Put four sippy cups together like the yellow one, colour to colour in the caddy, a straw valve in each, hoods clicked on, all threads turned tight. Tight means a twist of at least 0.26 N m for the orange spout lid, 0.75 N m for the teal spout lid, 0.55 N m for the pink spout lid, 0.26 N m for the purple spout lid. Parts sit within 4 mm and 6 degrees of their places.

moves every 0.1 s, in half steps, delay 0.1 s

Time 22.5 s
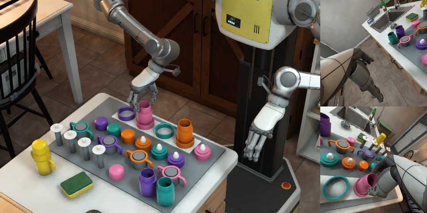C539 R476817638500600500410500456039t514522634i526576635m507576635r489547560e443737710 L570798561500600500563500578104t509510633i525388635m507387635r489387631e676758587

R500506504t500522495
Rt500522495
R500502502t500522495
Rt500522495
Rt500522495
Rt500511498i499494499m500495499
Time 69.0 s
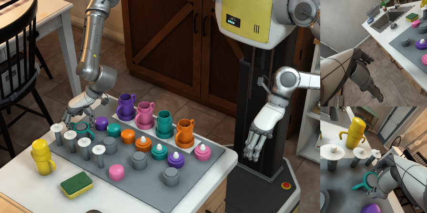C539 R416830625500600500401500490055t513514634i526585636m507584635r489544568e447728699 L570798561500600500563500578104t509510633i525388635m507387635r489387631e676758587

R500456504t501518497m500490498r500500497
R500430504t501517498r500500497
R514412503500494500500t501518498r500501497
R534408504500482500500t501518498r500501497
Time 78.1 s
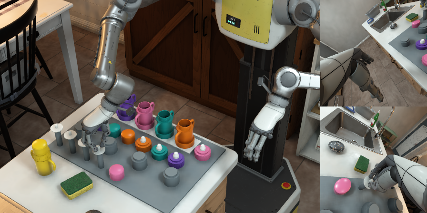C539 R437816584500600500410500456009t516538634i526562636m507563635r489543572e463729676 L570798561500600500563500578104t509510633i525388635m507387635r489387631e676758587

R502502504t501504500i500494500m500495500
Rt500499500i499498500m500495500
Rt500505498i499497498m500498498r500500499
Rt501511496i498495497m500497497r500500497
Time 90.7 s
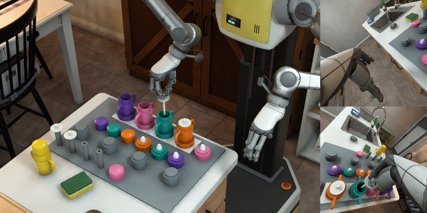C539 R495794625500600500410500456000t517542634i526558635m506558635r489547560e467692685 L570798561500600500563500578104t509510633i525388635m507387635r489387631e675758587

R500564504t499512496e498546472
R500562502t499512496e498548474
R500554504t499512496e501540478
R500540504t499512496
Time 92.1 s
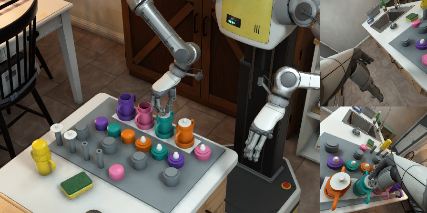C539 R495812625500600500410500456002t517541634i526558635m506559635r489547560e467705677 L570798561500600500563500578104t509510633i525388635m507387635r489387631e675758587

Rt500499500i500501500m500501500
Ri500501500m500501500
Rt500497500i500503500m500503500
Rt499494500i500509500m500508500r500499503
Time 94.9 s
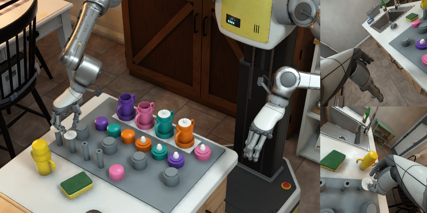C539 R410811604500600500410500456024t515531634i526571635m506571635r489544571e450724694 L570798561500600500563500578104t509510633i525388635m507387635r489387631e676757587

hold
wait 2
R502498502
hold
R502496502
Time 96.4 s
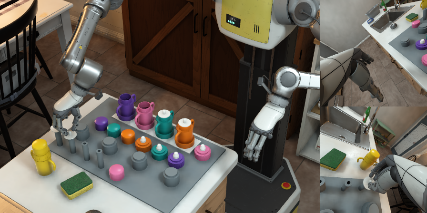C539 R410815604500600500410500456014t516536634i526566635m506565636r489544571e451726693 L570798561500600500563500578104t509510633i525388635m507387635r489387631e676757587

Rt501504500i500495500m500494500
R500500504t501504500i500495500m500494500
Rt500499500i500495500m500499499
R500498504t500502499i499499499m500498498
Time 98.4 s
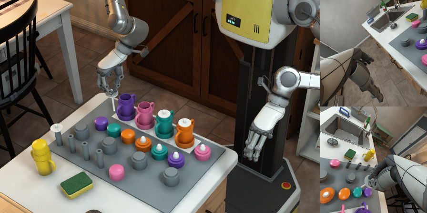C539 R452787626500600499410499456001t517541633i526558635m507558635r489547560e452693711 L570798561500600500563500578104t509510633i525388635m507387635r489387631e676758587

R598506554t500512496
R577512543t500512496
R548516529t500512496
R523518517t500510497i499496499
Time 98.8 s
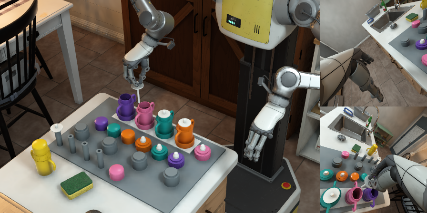C539 R473788637500600499410499456001t517541634i526558635m507558635r489547560e455689708 L570798561500600500563500578104t509510633i525388635m507387635r489387631e675758587

R508512507t500508497i499497499m500494497
Rt499508498
R502498504t499508498
Rt500508498m499495498
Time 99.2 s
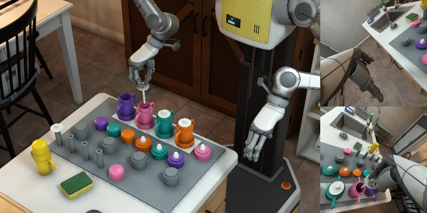C539 R476791639500600500410500456002t517541634i526558635m507558635r489547560e455690706 L570798561500600500563500578104t509510633i525388635m507387635r489387631e675758587

Rt500509497i499498499
R500502502t500509497
R500506502t499509497
R498512504t499508497
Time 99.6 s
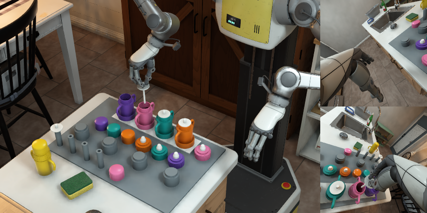C539 R476791639500600500410500456002t517541634i525559635m506558636r489547560e455690706 L570798561500600500563500578104t509510633i525388635m507387635r489387631e675758587

R498520504t499508497
R500536504t499508497
R500554502t499508498
R500564502t499508498
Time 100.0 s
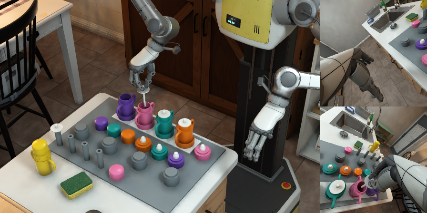C539 R476796639501600500410500456002t517541634i525559635m506558636r489547560e455693704 L570798561500600500563500578104t509510633i525388635m507387635r489387631e675758587

R500564504500500502500t499508498e500540464
R500552504t499508497
R500538504t499509497i499496499m500494497
R500524504t498508497i500497499m500495497
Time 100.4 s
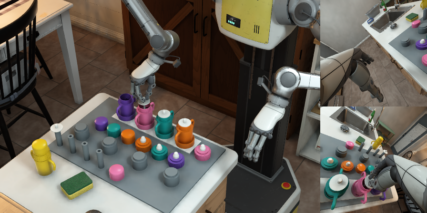C539 R476809639500600500410500456002t517541634i525559635m506558636r489547560e454701697 L570798561500600500563500578104t509510633i525388635m507387635r489387631e675758587

R500512504t498508497
Rt498508498
Rt498508497m500495498
Rt498508497
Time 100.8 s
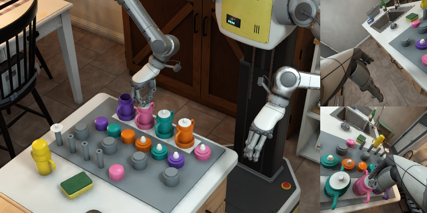C539 R476813639500600500410500456002t517541634i526558635m506558635r489547560e454704695 L570798561500600500563500578104t509510633i525388635m507387635r489387631e676758587

Rt498508497
Rt498506498i499498499m500496498
Rt499502500i500499500m500499500
R500496504t500499500i500501500m500501500
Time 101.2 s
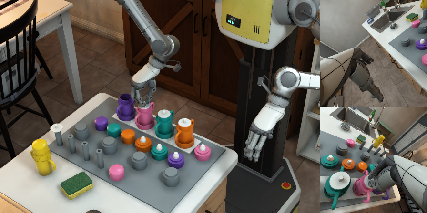C539 R476812639500600500410500456002t517541634i526558635m506559635r489547560e454704695 L570798561500600500563500578104t509510633i525388635m507387635r489387631e675758587

hold
Rt500499500i500501500
Rt500499500i500502500m500501500
Rt500497500i500504500m500503500
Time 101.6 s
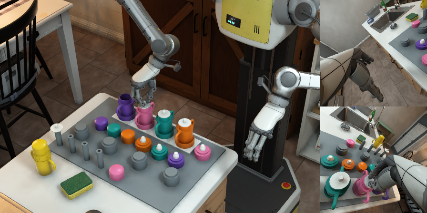C539 R476812639500600500410500456005t517539634i526559635m506560636r489547560e454704696 L570798561500600500563500578104t509510633i525388635m507387635r489387631e675758587

Rt499494500i500509500m500509500r500499503
R500496502t499492500i500510500m500510499r500497506
R500484502t499494500i500507500r500497507
R496472502m500503500r500498507
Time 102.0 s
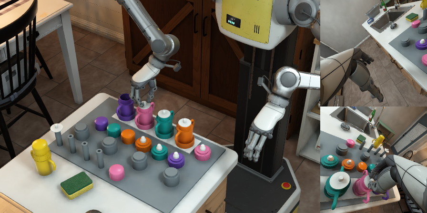C539 R476812639500600500410500456015t516535634i526566635m507566636r489546562e454704696 L570798561500600500563500578104t509510633i525388635m507387635r489387631e675758587

R480462499
R457460491r500500503
R423474479
R394490471r500500501
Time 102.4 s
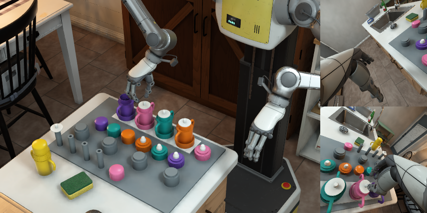C539 R472805638500600500410500456024t515531634i526571635m507571635r489543570e453699701 L570798561499600500563500578104t509510633i525388635m507387635r489387631e675758587

R378498466e482514529
R376500466e483518521
R375498464e485526513
R373498464498500500500e486534505
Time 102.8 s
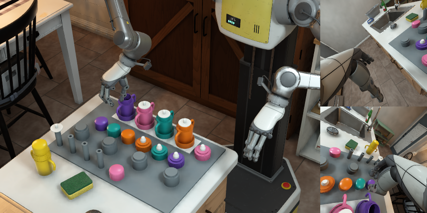C539 R448804630500600501410501456025t515530634i526571635m507571635r489543571e450701708 L570798561500600500563500578104t509510633i525388635m507387635r489387631e675758587

R373498464e490536497
R375500464
R378500466
R384502467
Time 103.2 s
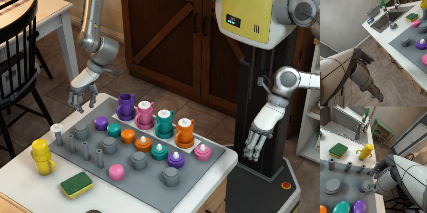C539 R421804621501600501410501456025t515530634i526571635m507571635r489544571e447708708 L570798561500600500563500578104t509510633i525388635m507387635r489387631e676758587

R404514472
R429528480
R455532489
R478524495
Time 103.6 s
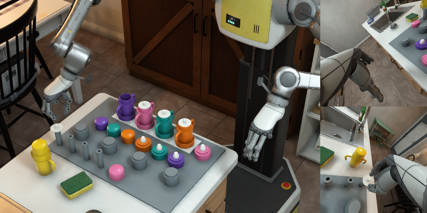C539 R400807615501600501410501456025t515530634i526571635m507571635r489544571e446721703 L570798561500600500563500578104t509510633i525388635m507387635r489387631e676758587

R494514500
hold
hold
hold
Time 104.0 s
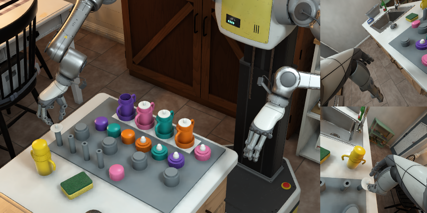C539 R396811614500600500410501456025t515530634i526571635m507571635r489544571e446725702 L570798561500600500563500578104t509510633i525388635m507387635r489387631e676757587

R502506502t500501500i500499500m500498500
R504512500t501504500i500496500m500495500
R504520502m500495500
R502522502t501504500i500496500m500495500
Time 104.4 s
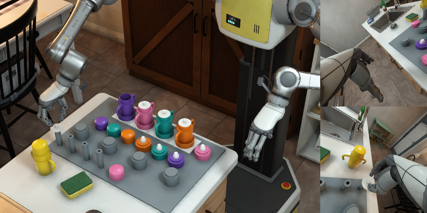C539 R396812614500600500410500456023t515531634i526570635m507570635r489544571e446725701 L570798561500600500563500578104t509510633i525388635m507387635r489387631e676758587

R502520504t501503500i500496500m500495500
R500512504t501503500i500496500m500495500
R500504504t500503500i499495500m500495500
Rt501503500i499495500m500495500
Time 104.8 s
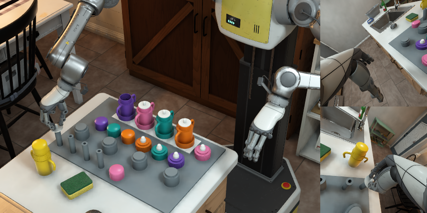C539 R397816614500600500410500456011t516536634i526564635m507562636r489544571e447728700 L570798561500600500563500578104t509510633i525388635m507387635r489387631e676758587

Rt501503500i500495500m500495500
R502496502t501504500i500495500m500495499
R502488502t500499500i500495500m500500499
R502474504t500505498i499499499m500497498
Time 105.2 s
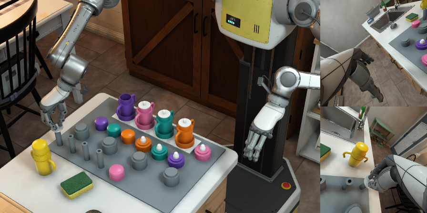C539 R397816614500600500410500456004t516538634i526559636m507558636r489544571e447728700 L570798561500600500563500578104t509510633i525388635m507387635r489387631e676758587

R500446504t501511496i499497498m500495497r500500497
R502420504t501511497i499499499
R504404504t501509497i499497498r500500497
R504402506t500509497i499496498r500500497
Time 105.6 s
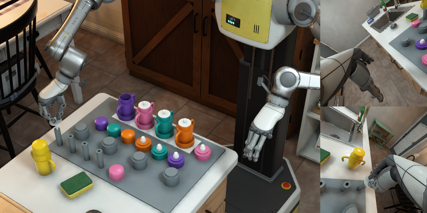C539 R397806614500600500410500456002t517540634i526558635m507557635r489544569e446722702 L570798561500600500563500578104t509510633i525388635m507387635r489387631e676757587

R521414515500502500500t500509497r500500497
R542428527t500509498m499494498r500500497
R571452548500506500500t500509498r500501497e505434540
R598474566502508500500t500510497m499494497r500501497e507432546
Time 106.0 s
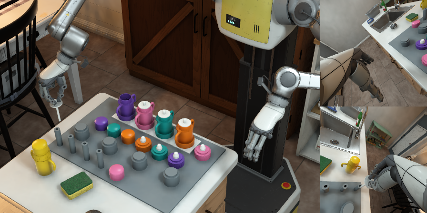C539 R401788617500600499410499457002t517540634i526558635m507557635r489544565e446709709 L570798561500600500563500578104t509510633i525388635m507387635r489387631e676758587

R611488573502510498500t501512496i499495498m500493496r500501497e507444546
R615496575502510498500t501512495i499494498e509454540
R615500575502510498500t500512496r500501498
R613502573502510498500t500512496
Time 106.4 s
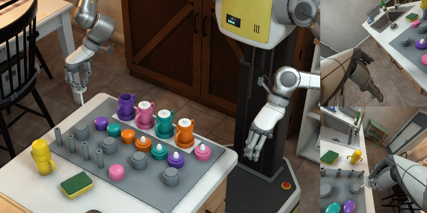C539 R424784631499600499407499463001t517541634i526558635m507557635r489545562e448696720 L570798561500600500563500578104t509510633i525388635m507387635r489387631e676758587

R611502573504508498500t500512496i498495498r500502499
R609504571504508498500t500512496
R592514560502508498500t500512496e508484496
R571526546502506498500t500512496
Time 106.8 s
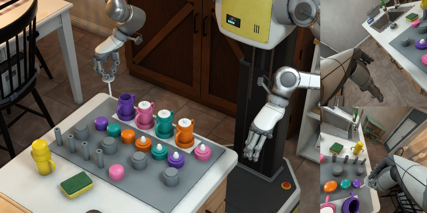C539 R447784646499600499405499469001t517540634i525558635m507557635r489547560e450689726 L570798561500600500563500578104t509510633i525388635m507387635r489387631e675758587

R544532529t500512496
R523528517t500510497i499496499m499494498
R509516509502502498500t500508497i499497499m499495498
Rt500508498
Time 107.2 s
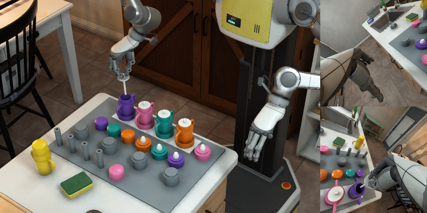C539 R458790652500600500404500472002t517540634i525558635m507557635r489547560e450689723 L570798561500600500563500578104t509510633i525388635m507387635r489387631e675758587

Rt500508498
Rt500508498
Rt500508497
R500502502t499508497
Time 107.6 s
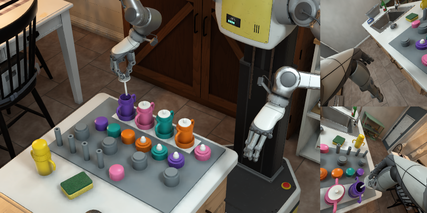C539 R458791653500600500404500473002t517540634i525558635m506557636r489547560e450690723 L570798561500600500563500578104t509510633i525388635m507387635r489387631e675758587

R498506502t499508497
R498512502t499508498
R498520502t499508498
R500536502t499508498
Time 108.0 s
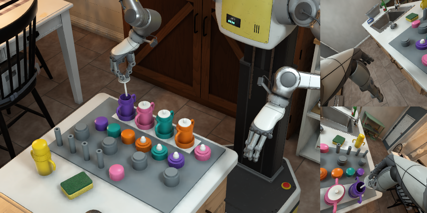C539 R458792653500600500404500473002t517540634i525558635m506557636r489547560e450691722 L570798561500600500563500578104t509510633i525388635m507387635r489387631e675758587

R500554502t499508497
R500562502t499508497
R500562504t499508497e496536462
R500552504t499508498e498530468
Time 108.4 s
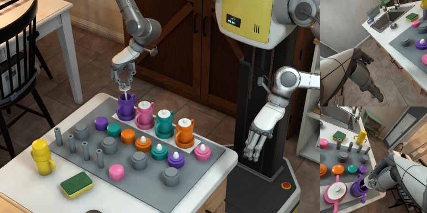C539 R458803652500600500404501473002t517540634i525558635m506557636r489547560e448697717 L570798561500600500563500578104t509510633i525388635m507387635r489387631e675758587

R500540504t499509497
R502522504t499508498
R502510504t498508498
R500502502t498508498
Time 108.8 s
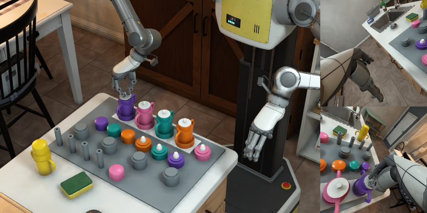C539 R458812653500600500404500473002t517540634i525558635m506557636r489547560e447702713 L570798561500600500563500578104t509510633i525388635m507387635r489387631e676758587

Rt498508497
Rt498508497i500497499
Rt498508497
Rt498508497
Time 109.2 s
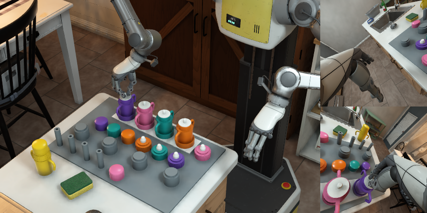C539 R458812652500600500404500473002t517540634i525558635m506557635r489547560e447703712 L570798561500600500563500578104t509510633i525388635m507387635r489387631e676758587

Rt498508497 Le498468492
Rt498508497 Le501440490
Rt498508498 Le499432490
Rt498508498 Le495434490
